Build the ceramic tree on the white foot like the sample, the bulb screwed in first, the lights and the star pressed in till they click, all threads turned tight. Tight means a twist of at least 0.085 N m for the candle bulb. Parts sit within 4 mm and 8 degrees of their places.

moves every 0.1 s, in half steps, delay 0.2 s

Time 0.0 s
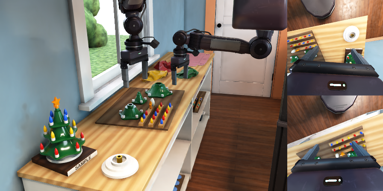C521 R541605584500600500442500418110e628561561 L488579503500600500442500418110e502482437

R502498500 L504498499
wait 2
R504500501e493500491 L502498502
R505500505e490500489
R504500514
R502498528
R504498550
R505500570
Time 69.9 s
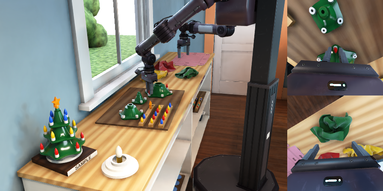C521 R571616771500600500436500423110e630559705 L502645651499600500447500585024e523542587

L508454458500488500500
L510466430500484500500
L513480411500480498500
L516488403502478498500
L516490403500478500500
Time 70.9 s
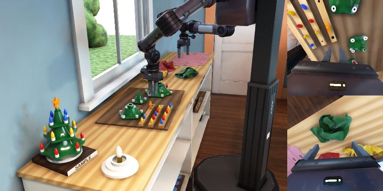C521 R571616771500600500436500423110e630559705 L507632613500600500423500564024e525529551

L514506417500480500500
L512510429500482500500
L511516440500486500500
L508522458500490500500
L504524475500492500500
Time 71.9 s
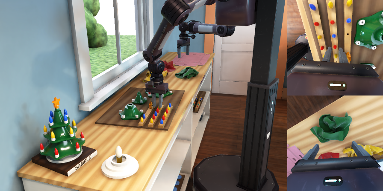C521 R571616771500600500436500423110e630559705 L511640585500600500411500545024e531516536

L502498500
hold
hold
L502498502
hold
L502498502
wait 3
L502504500
L502512500
L504522499
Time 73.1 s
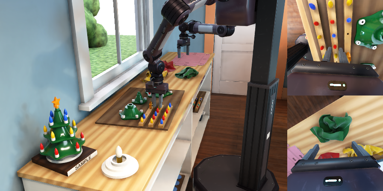C521 R571616771500600500436500423110e630559705 L511640585500600500411500545024e531517536

L504528499500500500476
L502524500
L502514500
L502506500
hold
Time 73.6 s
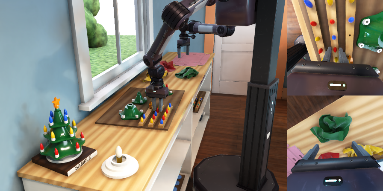C521 R571616771500600500436500423110e630559705 L511646585501600500411500545024e531521538

hold
hold
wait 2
L502480502
L503462504500498500500
L505448521500490500500
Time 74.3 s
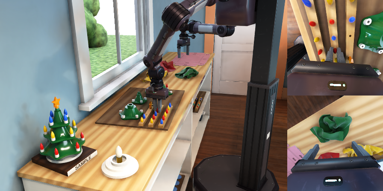C521 R571616771500600500436500423110e630559705 L511647585501600500411500545012e531522538

L511440545500484500500
L515450571498480500500e487512520
L518466590500478500500e483536537
L520480602500478500500
L520488602500478500500
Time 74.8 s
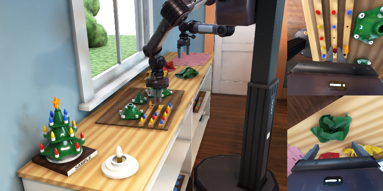C521 R571616771500600500436500423110e630559705 L513634595500600500406500535012e529518538

L522492602500478500500
L520496602500478500500
L519500600498478500500
L518502594498478502500
L517504582500482502500
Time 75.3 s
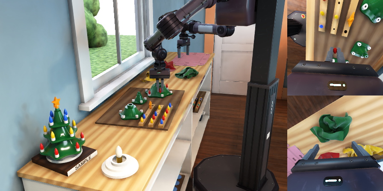C521 R571616771500600500436500423110e630559705 L517631623500600501401500514012e526534554

L514510569500486500500
L511518547500488500500
L508522529502492500500
L504520514502496500500
L502514502
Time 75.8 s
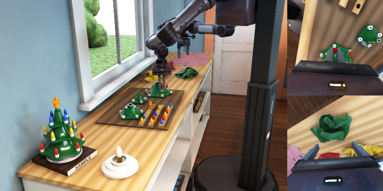C521 R571616771500600500436500423110e630559705 L521634644500600499400500498012e527545573

L502506498
hold
hold
hold
hold
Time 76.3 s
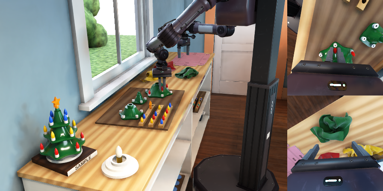C521 R571616771500600500436500423110e630559705 L521638646500600500400500496012e527546575

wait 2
L502506498
L500514498
L502518498
L502518498
L502516498500500502500
L502512498
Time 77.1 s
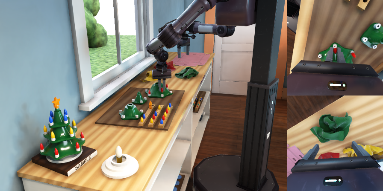C521 R571616771500600500436500423110e630559705 L521640646500600500400500496012e528547575

L502510500
L500508500
hold
hold
hold
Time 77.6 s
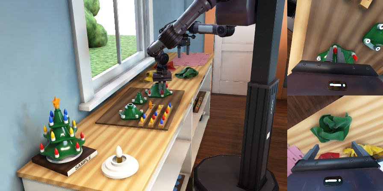C521 R571616771500600500436500423110e630559705 L521644646500600500400500496012e529548576

L500514498
L500524498500500502500
L500520498
hold
L502506498
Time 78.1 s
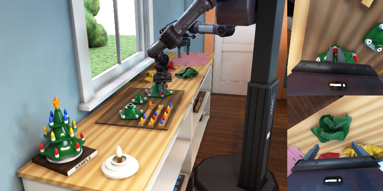C521 R571616771500600500436500423110e630559705 L521645646499600500400499496012e529548576

L502500498500500500512
L502496498
L502494498
hold
hold
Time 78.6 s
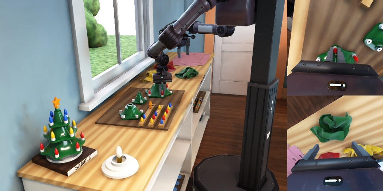C521 R571616771500600500436500423110e630559705 L521645646499600500400499496017e529548576

hold
hold
hold
hold
hold
L502482500
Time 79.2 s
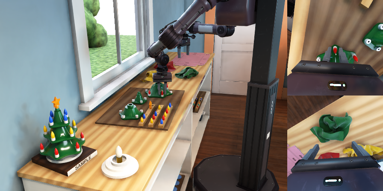C521 R571616771500600500436500423110e630559705 L521645646499600500400499496024e529548575

L501464494
L500456474
L502458445
L504470419
L505484400e498456419
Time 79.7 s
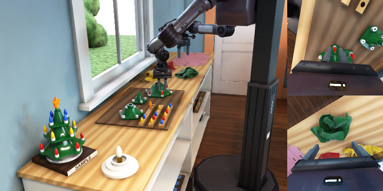C521 R571616771500600500436500423110e630559705 L521637642499600500400499496024e528546572

L506492394500500498500e500448419
L504496394
L504500396
L505500398
L505502400
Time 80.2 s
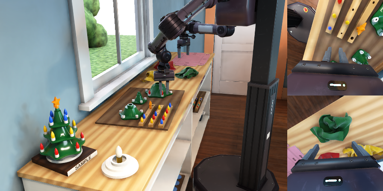C521 R571616771500600500436500423110e630559705 L522634614499600500400499496024e528533549

L504504404
L503506415
L503508429
L504514447
L504518461
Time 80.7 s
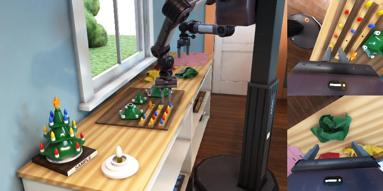C521 R571616771500600500436500423110e630559705 L523635589500600500400500496024e531515534

L503516479
L501512494
hold
L504502501
hold
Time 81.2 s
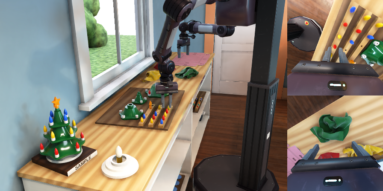C521 R571616771500600500436500423110e630559705 L523640582500600500400500496024e532512533

hold
L502504500
L502512500
L502522500
L502528500500500500476
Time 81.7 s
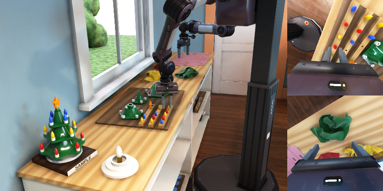C521 R571616771500600500436500423110e630559705 L523641582500600500400500496024e532513533

L502524500
L502514500
L504506499
hold
hold
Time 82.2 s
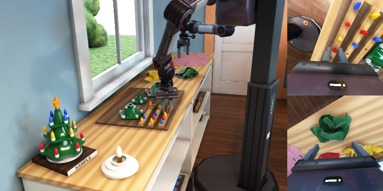C521 R571616771500600500436500423110e630559705 L523647582500600500400500496013e533518534

hold
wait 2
L502482500
L501466504
L500452524
L497444549
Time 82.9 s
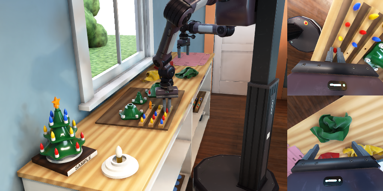C521 R571616771500600500436500423110e630559705 L523644582500600500400500496012e533517534

L495450574
L494464592
L493474598
L491480600
L491484600e480562570
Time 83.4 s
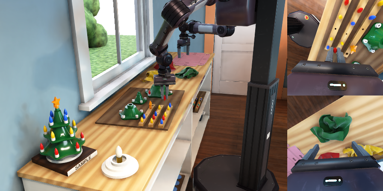C521 R571616771500600500436500423110e630559705 L521632603500600500400500496012e530522539

L491486600
L491488600
L493488600
L493490602
L493492602500500500500e483524604
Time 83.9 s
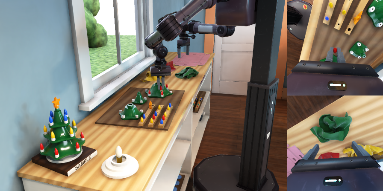C521 R571616771500600500436500423110e630559705 L518629628500600500400500496012e526535555

L491494600e480506606
L491496600e482494608
L491498600e492494608
L491500599e504496609
L492504594
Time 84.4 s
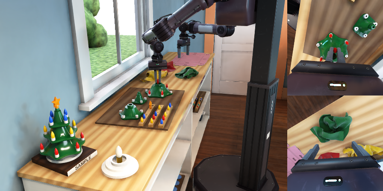C521 R571616771500600500436500423110e630559705 L515628660500600500400500496012e521539588

L493510590
L493518576
L495524559
L497528537
L498530516
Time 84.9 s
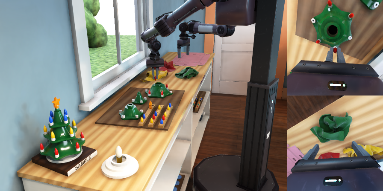C521 R571616771500600500436500423110e630559705 L512631681500600500400500496012e525538610

L500524502
L501516496
L501506496
hold
hold
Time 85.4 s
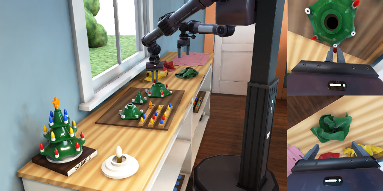C521 R571616771500600500436500423110e630559705 L512638685500600500400500496012e530539619

hold
hold
L501498494
hold
L501498496
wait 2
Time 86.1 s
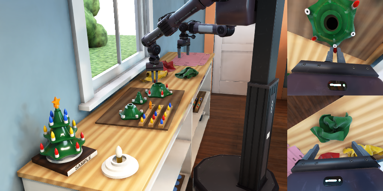C521 R571616771500600500436500423110e630559705 L512638685500600500400500496012e530539618

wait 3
L502504498
L502510498
L504514497
L504514497
L502512498
L502508498
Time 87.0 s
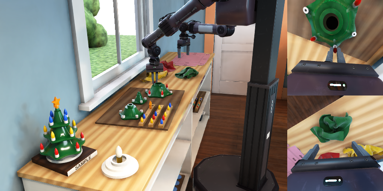C521 R571616771500600500436500423110e630559705 L512641685500600500400500496012e531540620

L501508496
L501508496
hold
L501504496
hold
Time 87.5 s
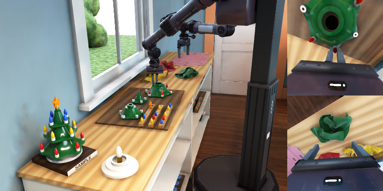C521 R571616771500600500436500423110e630559705 L512643685500600500400500496012e533540622

hold
L502512498
L501520496500500500500
L501518496
L501512496
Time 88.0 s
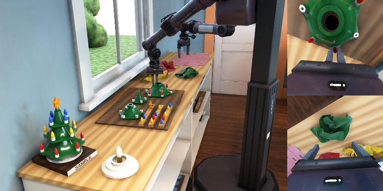C521 R571616771500600500436500423110e630559705 L512645685500600500400500496012e534540622

L501506496
L501498496500500500512
L501494496
hold
hold
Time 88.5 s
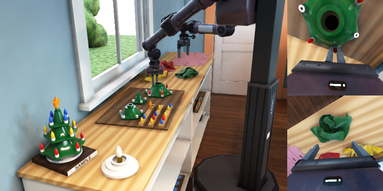C521 R571616771500600500436500423110e630559705 L512645685500600499400500496012e534540623

L503494495
hold
hold
hold
hold
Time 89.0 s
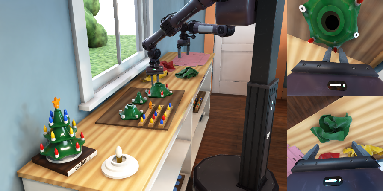C521 R571616771500600500436500423110e630559705 L512644685500600500400500496024e534540622

hold
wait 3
L503498495
hold
hold
hold
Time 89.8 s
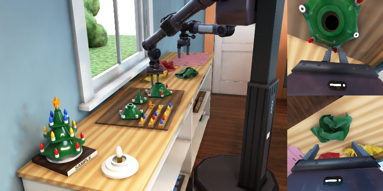C521 R571616771500600500436500423110e630559705 L512644685500600500400500496024e534540622

L501480496
L501460492
L499442480502496500500
L500434462500490500500
L497446430500488498500
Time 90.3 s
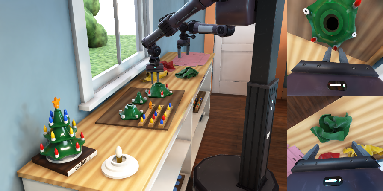C521 R571616771500600500436500423110e630559705 L512639684500600500400500496024e531540619

L496464406500488498500
L496478393500486500500
L496488393500486500500
L496496393500486498500
L496500393500486498500
